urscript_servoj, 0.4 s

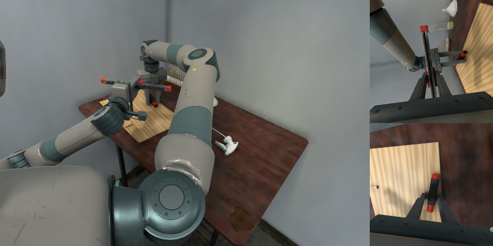R joints 105 28 -116 58 -69 81 13, 774 -297 22, 0 0 -100, 22 -97 0, 42. L joints 57 -6 -66 110 -21 -80 -34, 650 -222 187, 93 -38 0, 0 0 -100, 27. Torso joints 463. Base. Camera -111 -198 565, 76 -24 -60, -25 -97 7
servoj([1.8292, 0.4823, -2.0288, 1.0135, -1.2032, 1.4138, 0.2257]) # right
rq_move(172) # right
servoj([0.9942, -0.1001, -1.1599, 1.9246, -0.3586, -1.4040, -0.5869]) # left
rq_move(200) # left
set_torso([0.463])
set_base([0.000, 0.000, 0.0000])

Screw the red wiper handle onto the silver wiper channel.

servoj([1.8380, 0.4829, -2.0258, 1.0112, -1.1994, 1.4256, 0.2230]) # right
rq_move(255) # right
rq_move(220) # left
set_base([0.000, 0.000, -0.0001])
